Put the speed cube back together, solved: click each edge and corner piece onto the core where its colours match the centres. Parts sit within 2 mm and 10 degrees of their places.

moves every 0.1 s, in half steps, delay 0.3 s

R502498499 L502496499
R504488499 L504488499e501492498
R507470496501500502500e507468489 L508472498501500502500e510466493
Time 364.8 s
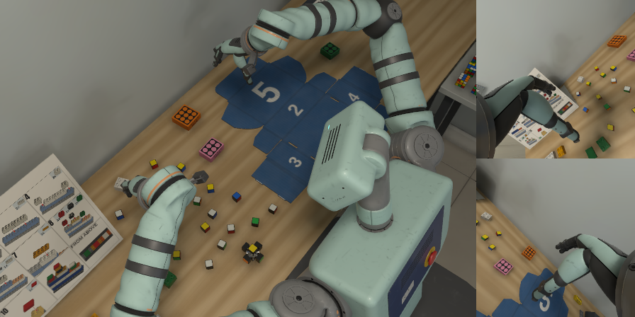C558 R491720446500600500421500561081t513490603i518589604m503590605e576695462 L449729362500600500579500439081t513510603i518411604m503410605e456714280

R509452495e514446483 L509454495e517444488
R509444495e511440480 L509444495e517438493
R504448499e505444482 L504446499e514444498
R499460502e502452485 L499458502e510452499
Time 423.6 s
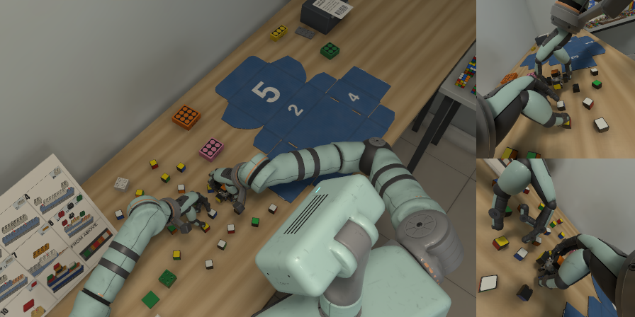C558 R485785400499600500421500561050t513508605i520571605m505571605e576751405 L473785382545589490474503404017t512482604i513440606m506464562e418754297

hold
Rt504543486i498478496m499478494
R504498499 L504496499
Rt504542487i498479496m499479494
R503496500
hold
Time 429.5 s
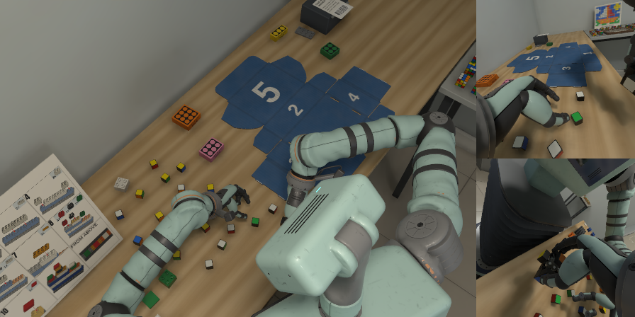C558 R528776373500600499461499408050t512512604i521574605m506574605e606731409 L499786389556582490483500401017t512482604i513439606m506464562e429763310

hold
R499498498 L499498498
R497498497
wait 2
L500496497
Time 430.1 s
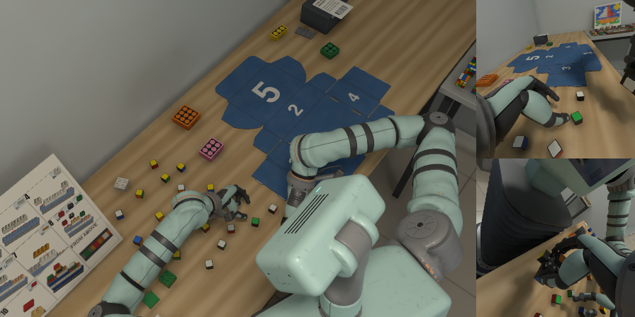C558 R528776374500600500461500408050t512511604i521573605m506574605e605731409 L499787389556582490483500401017t512482604i513439606m506464562e429763310

Rt505543484
L505502493
L513510487
L520520481
Rt506544483m499475494 L525530477
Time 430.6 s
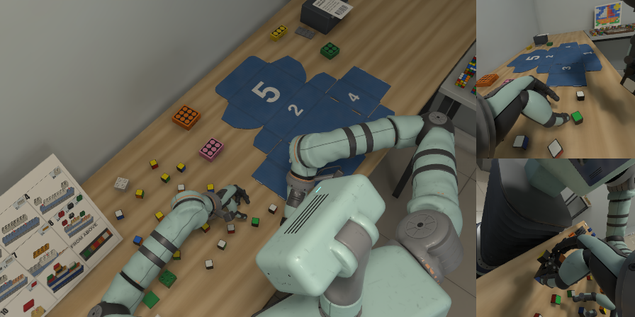C558 R528776373500600500461500408050t512511604i521573605m506574605e605731409 L499787389556582490483500401017t512482604i513439606m506464562e429763310

L520532481t500495500i499506500
L512528490
L506518495t500495500i500506500
L502510496t500496500i501507500
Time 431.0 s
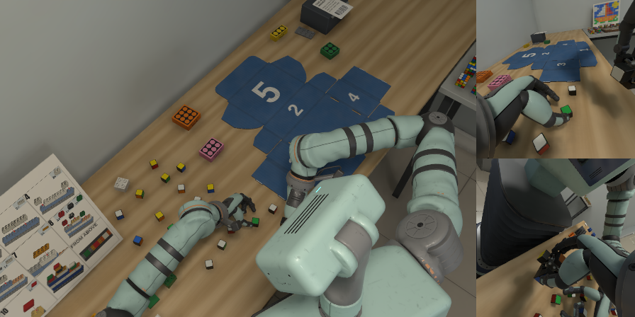C558 R528776373500600500461500408050t513511604i521573605m506574605e605731409 L503793385556582490483500401017t512482604i513440606m506464562e431766308

Lt500496500i501507500
L502498499t500496500i501507500
L502494499503502500500t500497499i500504498
L500490497t501493498i501507497m500500498
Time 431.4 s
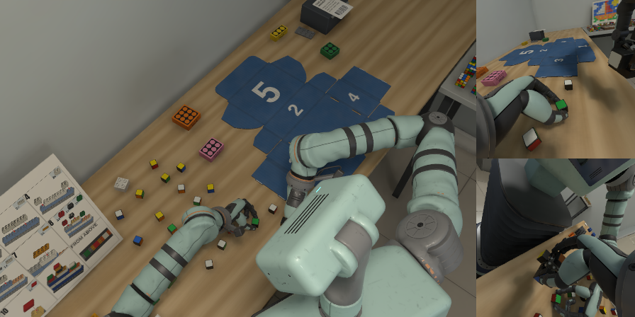C558 R528776373500600500461500408050t513511604i521573605m506573605e605731409 L504797384557582490483500401008t513476605i513447606m506464562e432769306

L499476493505508503500t501488496i502511495m500500497
L497458487515518509500
L495456481523528512500m500500497
L494468477527534514500m500500497
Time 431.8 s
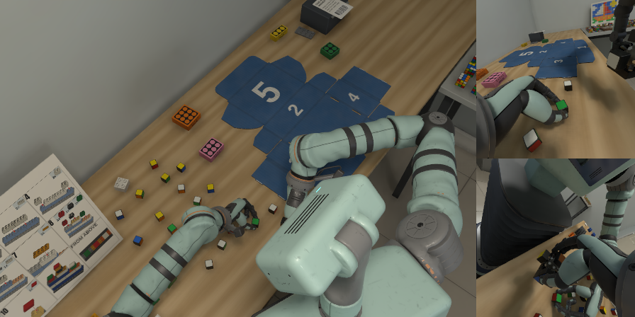C558 R528776373500600500461500408050t513511604i521573605m506573605e605731409 L504795384556582490481501402007t513476605i513449605m506464561e432769306

L493476475530538517500
L493482472531540519500m500500497
L494488471531542519500
L493490469531542516500e490494485
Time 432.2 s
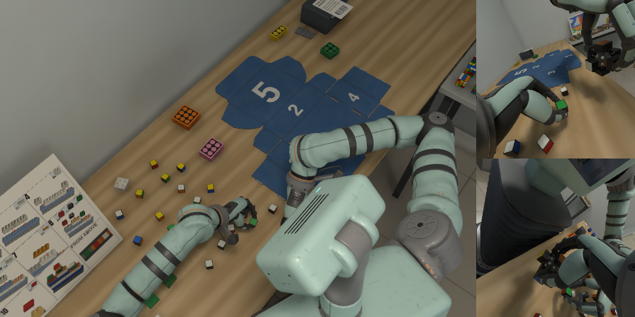C558 R528776373500600500461500408050t513511604i521573605m506573605e605731409 L503788380545589495459515410006t513475604i513449605m506464557e428764306

L493490469531542516500m500500498
L490494469531542516500
L490496469531542516500
L492498468532542518500m500499499
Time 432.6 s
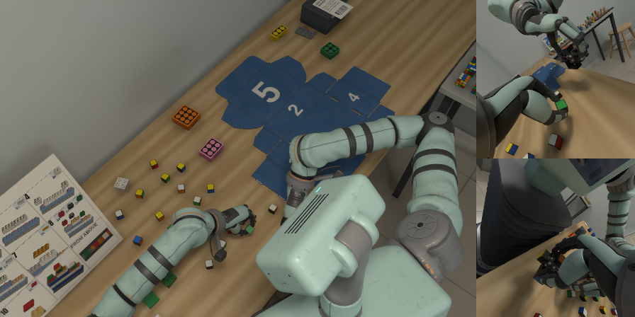C558 R528776373500600500461500408050t513511604i521573605m506573605e605731409 L501786374532595505431527433006t513475604i513449605m506464555e424761303

R490498498506500498500 L492500468531542519500
R471498496515500493500 L490502469530542517500
R442498496522500489500 L490504469531542516500
R414502495527502489500 L490506469532542518500
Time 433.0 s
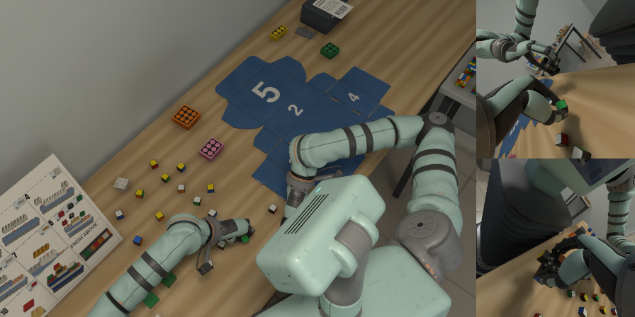C558 R527776373500600500461500408050t513511604i521573605m506573605e605731409 L498786368523595520410529466007t513475604i513449605m506463553e422760298

R398508498 L490508472532542518500
R395516501498502504500 L490510472534542516500
R404522503482502512500 L493514472531538516500
R421522505470502517500 L495520475528534516500
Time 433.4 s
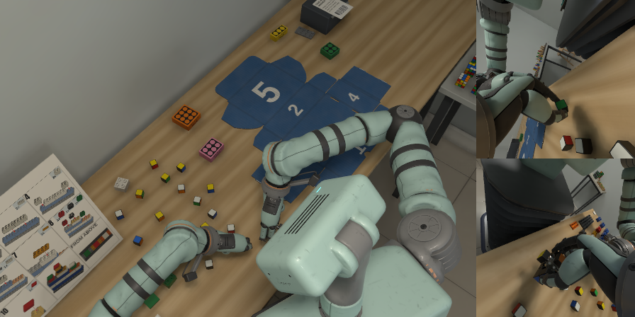C558 R513777374508598516461518410050t513511604i521573605m506573605e587729412 L496787362519591536402520503007t513475604i513449605m506463553e420759294

R443518506471502516500 L496526483523528512500
R466512502483502511500 L497530487513518507500
R482504500 L498526491507508505500t501494499i501505499
R492500499 L498518491t500501500i500501500
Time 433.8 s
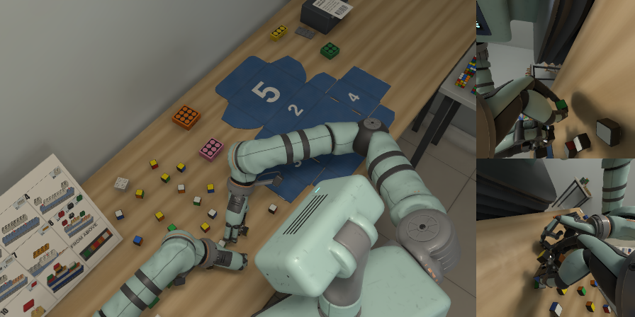C558 R493782374501600501460501409050t513511604i521573605m506573605e571737410 L494791357521584551406504533007t513475604i513449605m506463553e419760289

R497498500498500501500 L499508493i500499500
L501502494t500502500i500499500
L500488497t500502500i500498500
L501470494t500502500i500497500
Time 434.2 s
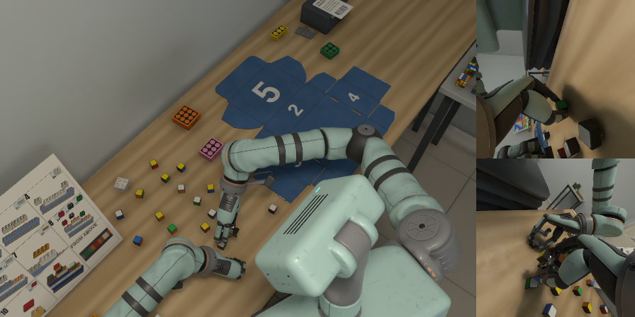C558 R488783374498600496459495409050t513511604i521573605m506573605e568741408 L493797355522582553408500538008t513477604i513448606m506463553e420762286

L488458494497496500500t500505500i499493500m500501503e487480500
L467454504494488499500t500504500m500500505
L445458514489476499500
L424470521482462500500i500498500m499500505
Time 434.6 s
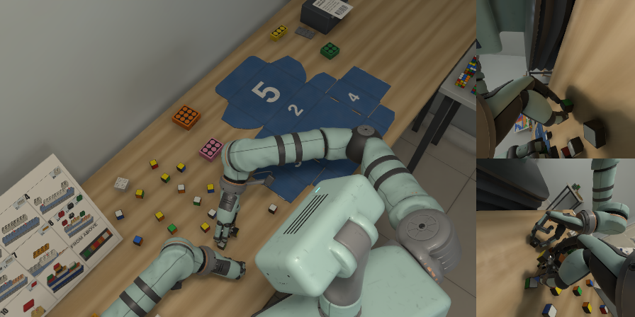C558 R488783374498600495459495409050t513511604i521573605m506573605e568742408 L493793355522582553407500538012t512479604i513446605m506463553e419761285

L423484513477454498500m499500504
L438490496475452495500i500499500m500500502
R503496497 L455494483479456494500m500500502
L475498479486466496500
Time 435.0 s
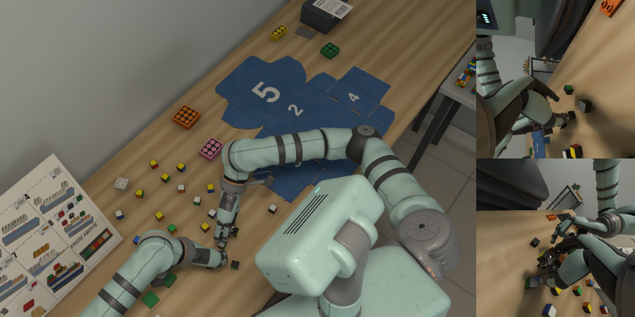C558 R488783374498600495459495409050t513511604i521573605m506573605e568742408 L478786358511587547401504516018t512482604i513440606m505463559e414752282

L489500483490480498500
Lm500500501
hold
hold
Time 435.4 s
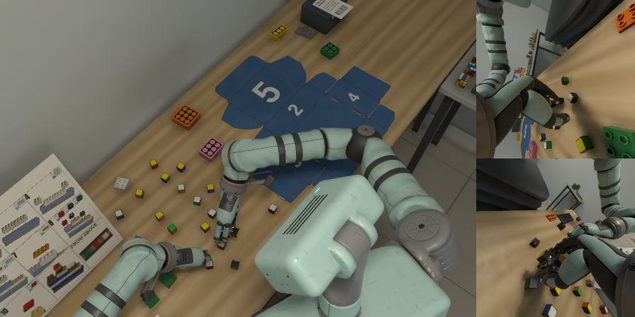C558 R488783374498600495459495409050t513511604i521573605m506573605e568742408 L469786354503593536401508486018t512482604i513439606m505463561e411745273

hold
L503496497
R504496499 L504496499
hold
hold
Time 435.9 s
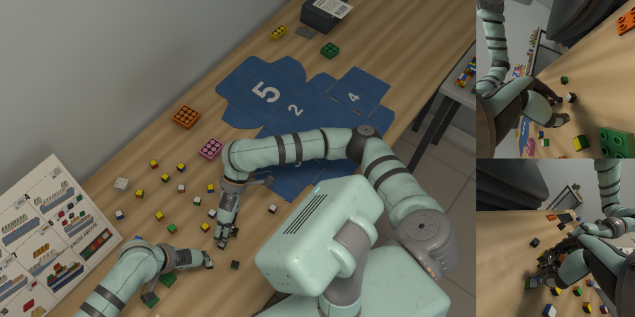C558 R488783374498600495459495409050t513511604i521573605m506573605e568742408 L469786354502594535402508484018t512482604i513439606m505463562e411744272

hold
R514502489500494500500
R527510476501486502500
R533518465500482503500
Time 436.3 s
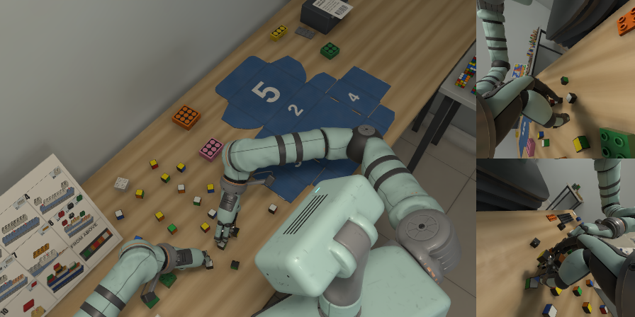C558 R488783374498600495459495409050t513511604i521573605m506573605e568742408 L469786354502594535402508484018t512482604i513439606m505463562e411745273

R533524458500482503500
R520524461500488500500
R505522468500494500500
R497516474
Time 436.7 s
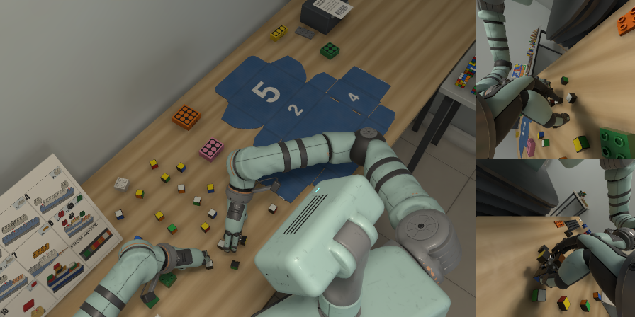C558 R494787368497600495469494405050t513511604i521573605m506573605e570744407 L469786354502593535402508484018t512482604i513439606m505463562e411745273

R497508477
R499500483503500500500
R501496489509500498500
R500492487522500492500
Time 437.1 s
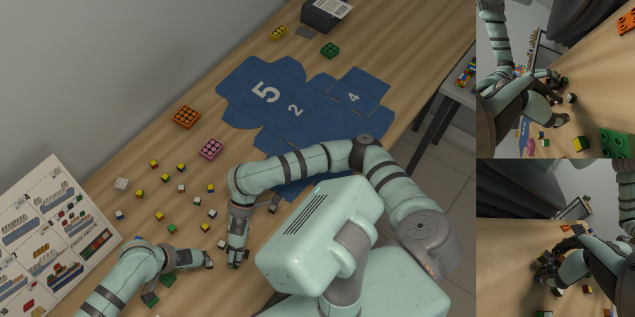C558 R495792362497600495473495404050t513511604i521573605m506573605e570748406 L469786354502593535402508484018t512482604i513439606m505463562e411745273

R496490483535500489500
R494490477544500487500
R495494475544500487500t504543483
R496504480531500493500
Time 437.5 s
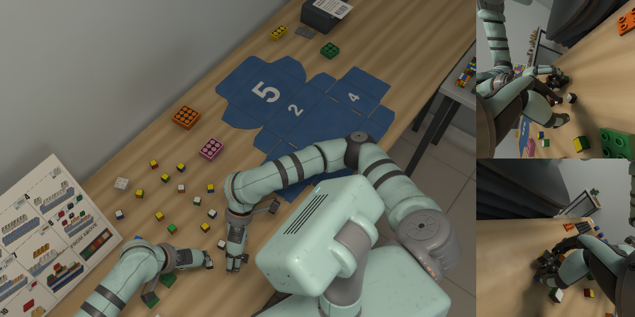C558 R494791359501600508473507404050t513511604i521573605m506573605e566745406 L469786354502594535402508484018t512482604i513439606m505463562e411745273

R497514484513500497500
R501520489504500499500t503544484i498479497m499479495
R502522493t504545486i498479497m499479495 L503498500
R501520494t504542488i498482497m499482496
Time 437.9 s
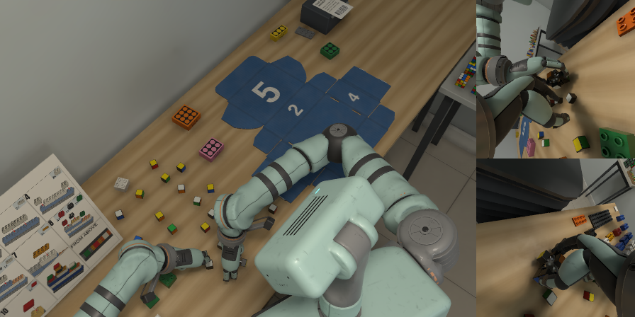C558 R493790355507594534475534410050t513508604i521570605m506571605e553734404 L469786353502593535402508484018t512482604i513439606m505463562e411745273

R502516499t503539490i498484498m499484496
R503508500t503537491i498487498m499485496
R503502503t503536492m499485497
R504492507t503541489i498484498m499483496
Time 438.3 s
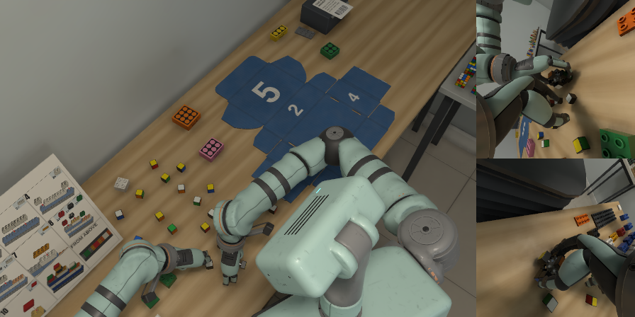C558 R492793354507594535475535410050t513506604i520567605m506568605e551736403 L469786354502594535402508484018t512482604i513439606m505463562e411745273

R504480512497500500500t504545485i498480496m499479494
R506464513487500503500t504546485i498479496m499477493
R507452518479502506500i499478496 L504496502498498501500
R506448539478510508500 L506496513496490501500
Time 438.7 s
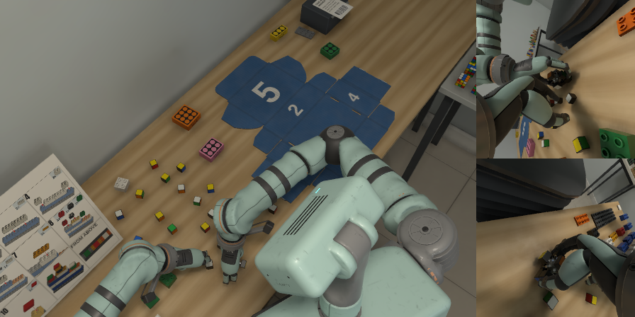C558 R493792355508594534475535410050t513507604i520568605m506570605e551735403 L469786353502593535402508484018t512482604i513439606m505463562e411745273

R503450564479518506500 L508494529490480500500
R498462592484530505500t503537484i498485495m500475492 L512494550484468500500
R494474613487538506500t502530489i499489497m500479495 L513494564479458499500
R496482622488540504500t500523494i499494499m500483497 L513494567477454498500
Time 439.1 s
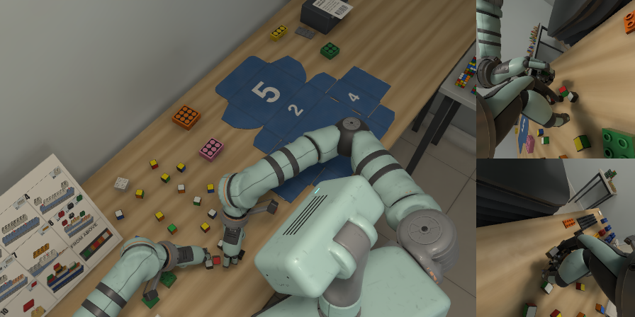C558 R493782362505598520469520407030t514519604i520557604m505566604e559733407 L469786356500594533403508479018t512482604i513439606m505463562e411745274

R497490623489542506500t500515497i500498500m500487498 L515496565479454496500
R496498622491542508500t499509499i500501501m500490499 L512496560482458494500
R497504616494540508500t499507499i500503500m500492499 L509496552485464494500
R496508593495534507500t499506499i500503500 L506496536492478496500
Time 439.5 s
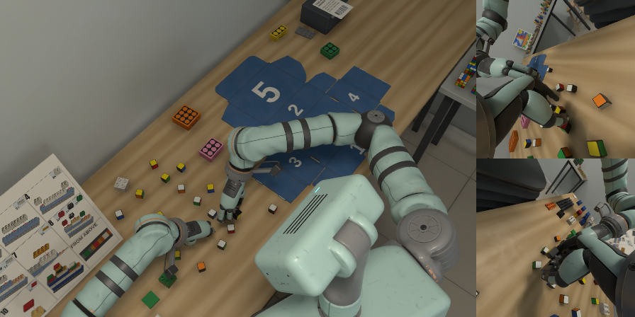C558 R492777386505600507443509418031t513518604i520556604m505565605e572732411 L471785369494598516414503449018t512482604i513439606m505463562e412745289

R497506567497524505500t499506499i500503500m500494499 L505498519496490498500
R500504531500512503500t499504500i500501501m500495500 L504498507
R501500507501504502500 L501496502
Rt499504500
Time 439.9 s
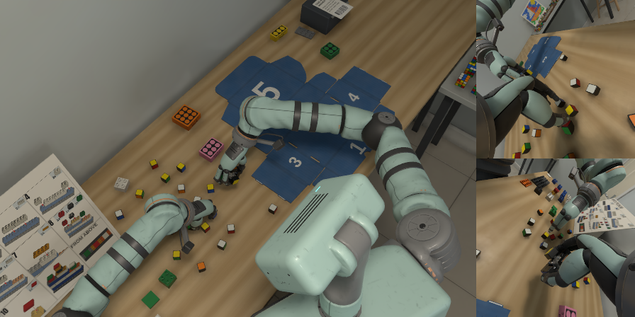C558 R490778410501600500423501437035t512515604i520559605m505564605e577734411 L473785379495600505428500431018t512482604i513439606m505463562e416746302

R500496497i500501500
Rt500504500m500496500 L502498499
hold
hold
hold
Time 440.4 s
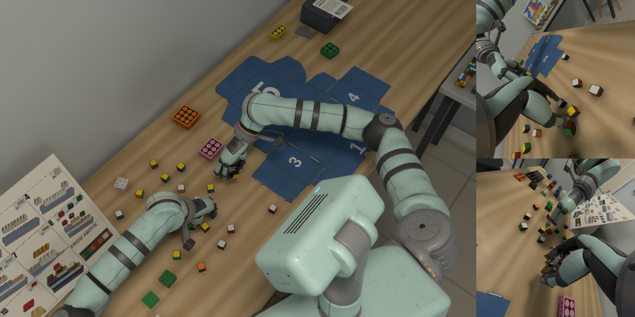C558 R490779412500600500420500439037t512513605i520561605m505564605e578735411 L473785380495600505428500430018t512482604i513439606m505463562e416746303

hold
R500498497
hold
R500496497
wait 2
R505502509500502497500
R509508521501504494500
R514514533504508492500
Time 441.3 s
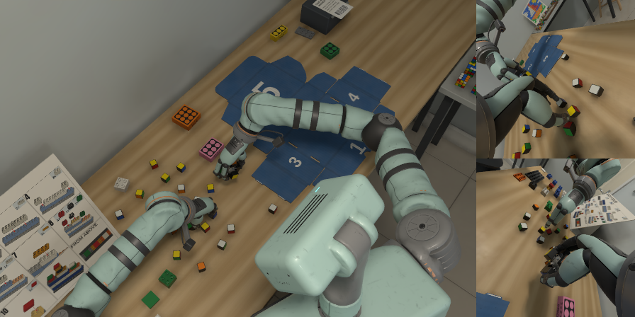C558 R490779412500600500420500439037t512513605i520561605m505564606e578735411 L473785380495600505428500430018t512482604i513439606m505463562e416746303

R517520543505510491500
R518522545504510489500
R518522545504510489500
R517520543504510489500
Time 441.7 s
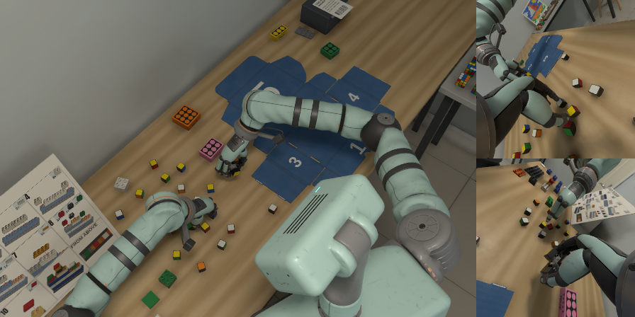C558 R492781417504600501419504442037t512513605i520561605m505564606e577734411 L473785380495600505428500430018t512482604i513439606m505463562e416746303

R515522537505508491500
R509526524503506495500
R505526509
R503522500502500499500
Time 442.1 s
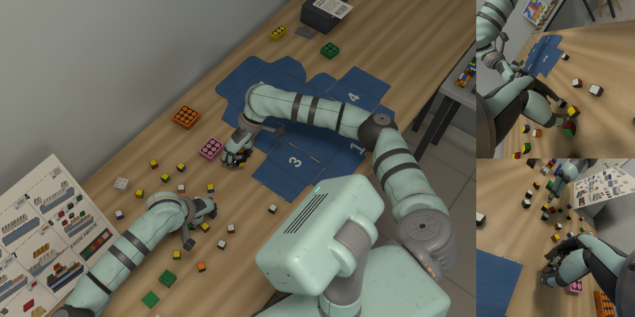C558 R496787427512599503415512449037t512513605i520561605m505564606e575735411 L473785380495600505428500430018t512482604i513439606m505463562e416746303

R502516499t500503500m500497500
R502508499t500501500m500499500
Rt500499500m500501500
Rt500499500i500502500m500501500
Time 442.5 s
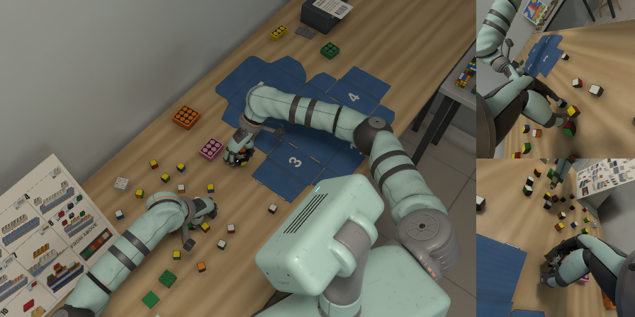C558 R497793431515599504414515451037t512513605i520561605m505564606e573737410 L473785380495600505428500430018t512482604i513439606m505463562e416746303

Rt500498500i500503500m500502500
Rt500497500i500504500m500503500
Rt500494500i500507500m500506500
Rt501490499i500512500m500510499
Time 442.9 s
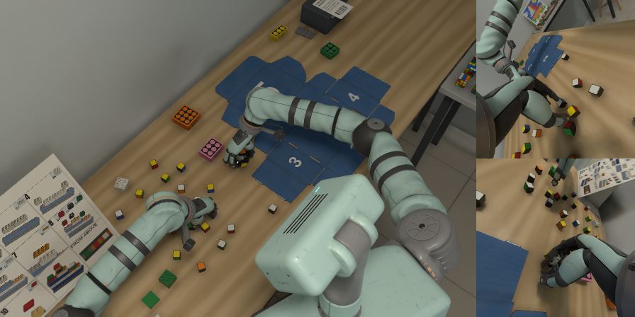C558 R497794431515599504414515451040t512512605i520562605m505565606e573738410 L473785380495600505428500430018t512482604i513439606m505463562e416746303

Rt501486499i500516500m500514499
Rt501486499i500515500m500514499
Rt500491500i500511500
Rm500505500
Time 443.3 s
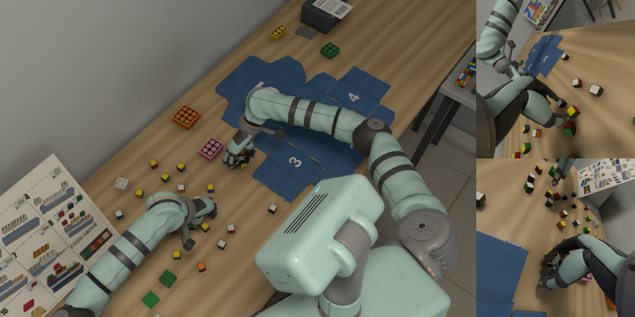C558 R497794431515599504414515451052t512506605i520570606m505571606e573738410 L473785380495600505428500430018t512482604i513439606m505463562e416746303

R502494499
R502482499
R503466497
R502454496503500503500
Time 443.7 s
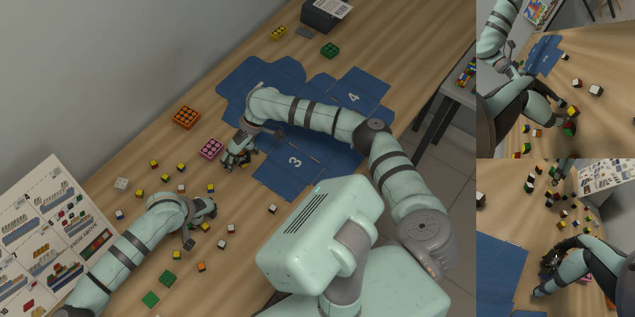C558 R497794431515599504414515451080t512493604i520586605m505585605e573738410 L473785380495600505428500430018t512482604i513439606m505463562e416746303

R502452496508500506500t500503500i500498500m500497500
R504462492519502513500t500504500i500496500m500496500
R504476489530502524500i500496500m500496500
R507486487538502531500t500505501m500497500
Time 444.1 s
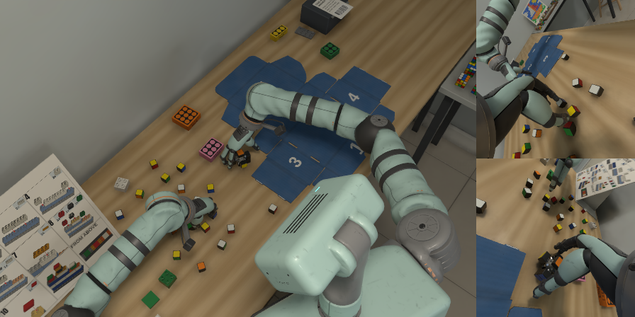C558 R497788431514599505414515451081t512493604i520586605m505586605e574735411 L473785380495600505428500430018t512482604i513439606m505463562e416746303

R507488487541502531500t501518501i499492501m500491500
R506490485544504531500t501500500i500499500m500499500
R506494485544504531500t500496499i500501500m500502500
R504494486542504530500
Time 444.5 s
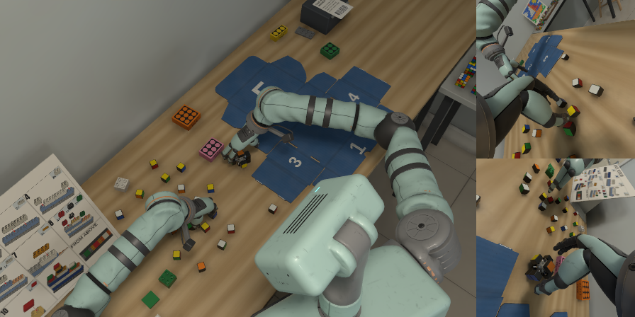C558 R497783430499597526411511455072t512498605i520581606m505582605e587735411 L473785380495600505428500430018t512482604i513439606m505463562e416746303

R503494487537504527500m500502500
R501494489527504517500
R502496490513502507500
R501496492
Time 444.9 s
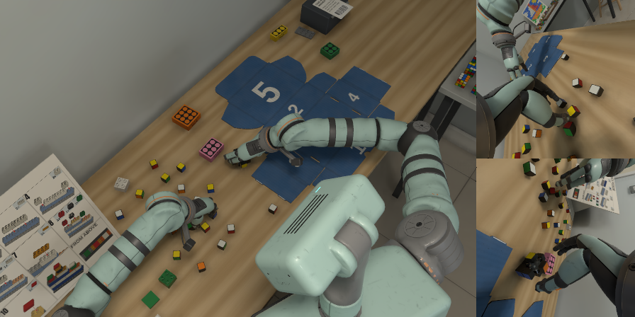C558 R497781428479580556408503460069t513499605i520580606m505581605e600741409 L473785380495600505428500430018t512482604i513439606m505463562e416746303

hold
R500498497
hold
hold
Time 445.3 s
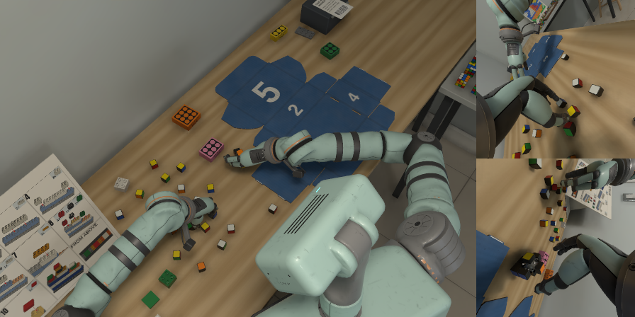C558 R497780426473571565408500462071t513498604i520581606m505581605e603746406 L473785380495600505428500430018t512482604i513439606m505463562e416746303

hold
R499508506501498502500
R497522513501496502500
R496532514500496500500
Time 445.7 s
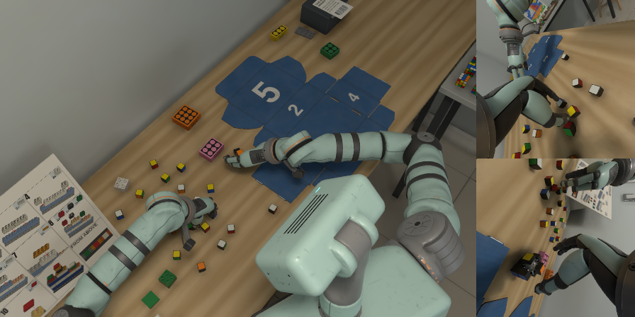C558 R497780426473571565408500462071t513498604i520581606m505581605e603746406 L473785380495600505428500430018t512482604i513439606m505463562e416746303

R496536514500496500500
R496532511
R498526507t500503500i500499500m500497500
R498516501t500509500i500493500m500492500
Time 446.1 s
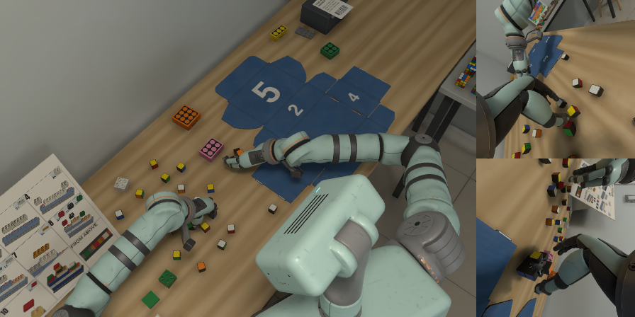C558 R496786429471571565409500460071t513498604i520581606m505581605e602748406 L473785380495600505428500430018t512482604i513439606m505463562e416746303

R500508500t500512500i500490500m500488500
Rt500512500i500490500m500488500
Rt500510500i500491500m500490500
R500494497t500510500i500498500m500496499
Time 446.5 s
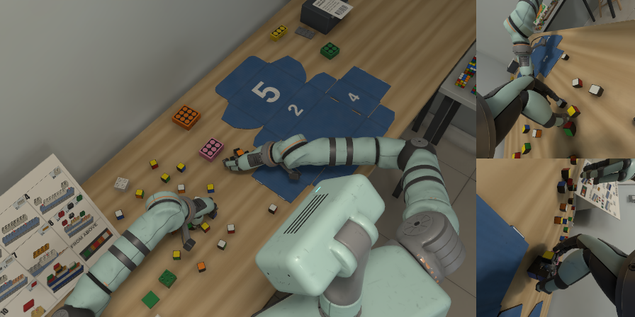C558 R495792430471571564409500459061t513503605i520577606m505576605e601751405 L473785380495600505428500430018t512482604i513439606m505463562e416746303

R500490497t502533493i499488499m500486496
R502474499t505551481i498477496m499476492
R503458497500498500500t506555475i498472494m499472490
R507446489497494497500t506554474i497470493m499469489
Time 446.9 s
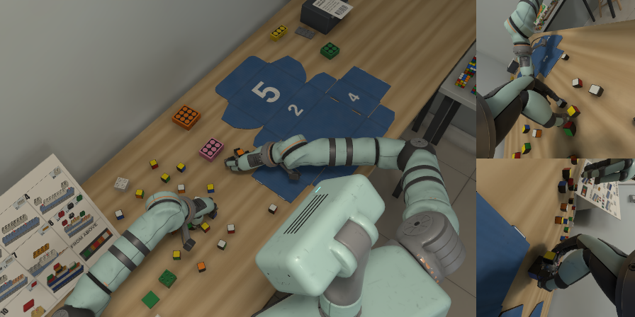C558 R495792430471571564409500459053t513506605i520572606m505571606e601751405 L473785380495600505428500430018t512482604i513439606m505463562e416746303

R510440481492490494500t506554473i497469492
R519442464481478487500
R528446446472468482500t506552475i498471493m499470489
R533450439470462478500t505548480i499475495m499473492
